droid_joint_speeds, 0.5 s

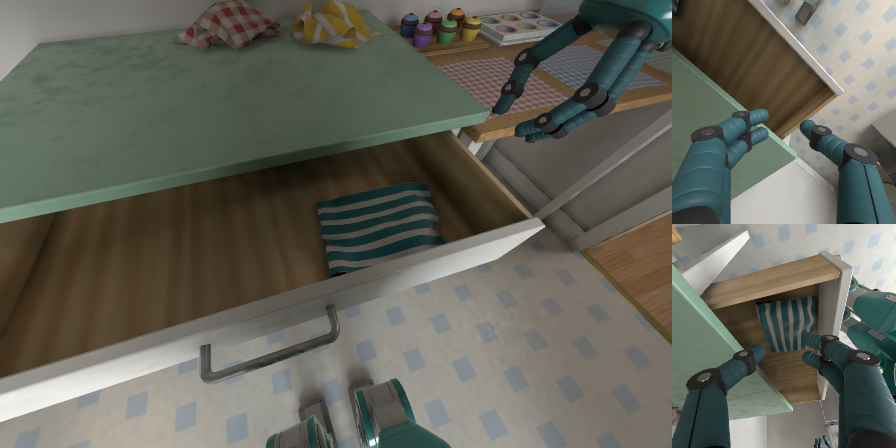R joints 42 89 -53 111 109 -58 -147, 362 -317 872, 1 43 -90, -98 16 7, 40, tips 0 -29 145, 12 28 147, -12 28 147. L joints 13 74 4 131 83 -99 -6, 322 352 959, 14 -9 -99, -63 76 -16, 34, tips 0 26 146, 12 -25 146, -12 -25 146. Torso joints 488. Base. Head -17 57. Camera 175 -20 1032, 52 -16 -84, -29 -96 0

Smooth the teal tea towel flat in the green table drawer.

[0.05, -0.08, -0.01, 0.09, -0.13, 0.00, 0.21, 0.68, 0.000, 0.000, 0.000, 0.000, 0.000, 0.000, 0.000, 0.000, 0.000, 0.00, 0.00, 0.00, 0.00, 0.00, 0.00, 0.00, 0.73, 0.000, 0.000, 0.000, 0.000, 0.000, 0.000, 0.000, 0.000, 0.000, 0.000, -0.002, -0.048, -0.003, 0.00, 0.00]
